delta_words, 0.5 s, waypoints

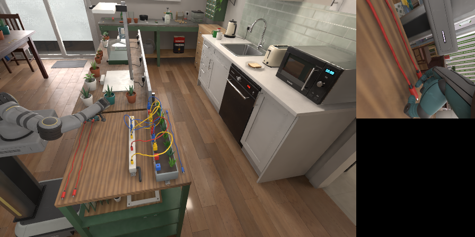R -528 789 908, -8 91 40, -98 0 -19, 12, tips 14 22 90, 14 57 91, 6 36 62. Base. Camera 1595, 4 63 78, 100 -6 0

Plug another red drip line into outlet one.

R right 1 down 5 tipaway 0 close 5t501504500i501495500m500500499 B500500500
